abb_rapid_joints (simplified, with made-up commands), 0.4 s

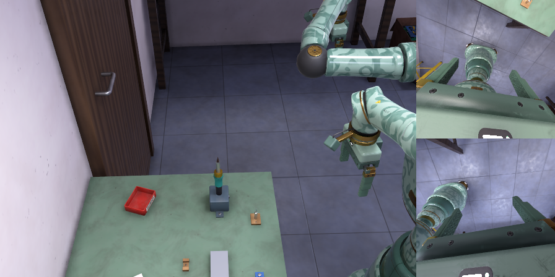R joints 92 9 75 119 36 134 2, 211 -555 1102, 0 0 -100, 0 -100 0, 110. L joints 129 11 -109 112 141 -81 113, 349 1 1106, 0 0 -100, 0 -100 0, 110. Torso joints 362. Base. Camera 786 724 1932, -8 -74 -67, -99 15 -4
T_ROB_R: MoveAbsJ [92.1,9.2,74.7,119.0,35.7,133.9,2.0], v10, fine, tool0;
T_ROB_R: g_MoveTo 110.0;
T_ROB_L: MoveAbsJ [129.2,11.1,-109.2,111.8,141.2,-81.4,113.0], v10, fine, tool0;
T_ROB_L: g_MoveTo 110.0;
Set_torso [362.3];
Set_base [0.0,0.0,0.0];

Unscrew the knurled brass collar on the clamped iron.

T_ROB_R: MoveAbsJ [92.0,9.2,74.7,118.8,35.8,134.0,2.1], v40, fine, tool0;
T_ROB_L: MoveAbsJ [129.1,11.0,-109.2,111.6,141.3,-81.5,112.9], v30, fine, tool0;
Set_base [9.6,-9.0,0.4];
